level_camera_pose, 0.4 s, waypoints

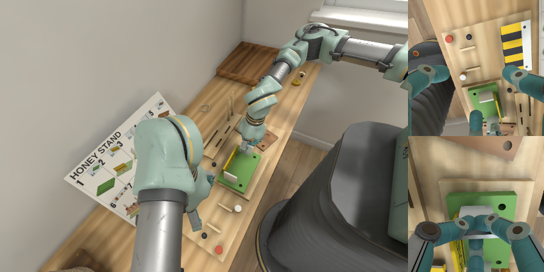R 108 620 403, -7 100 0, 44 3 -90, 1, tips 0 -8 145, 6 1 145, -11 6 146. L -69 438 135, 0 100 0, -96 0 27, 70, tips 0 43 147, 37 -21 147, -37 -21 147. Base. Camera 728, -8 80 59, 100 10 0
R527655351493600500544503410001t500500500i500500500m500500500 L483609284500600500404500527070t500500500i500500500m500500500 B500500500

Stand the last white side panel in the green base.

R526658351497600497545499410003t500513493i483492488m521488486 L483610284500600500404500527070
